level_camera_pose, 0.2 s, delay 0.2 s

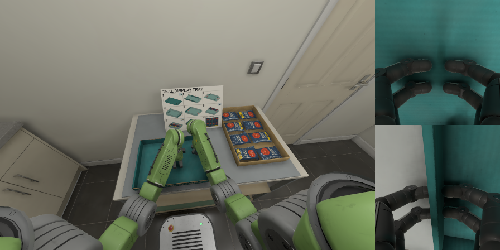R 95 721 394, 20 98 2, -97 21 -9, 7, tips 18 -10 126, 18 13 126, -18 14 128, -18 -8 127. L -60 735 336, 0 100 1, -11 -1 99, 16, tips 19 16 128, 18 -16 127, -18 -16 127, -18 16 128. Base. Camera 741, 0 76 65, 100 0 0
R524680349520598502403521491007t500500500i500500500m500500500r500500500 L485684334500600501489499599016t500500500i500500500m500500500r500500500 B500500500

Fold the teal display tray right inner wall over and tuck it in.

R523681349519598501402519490000t500504497i500489493m500494497r500518486 L485687333500600500489500599023t500504503i500497503m500497503r500504503
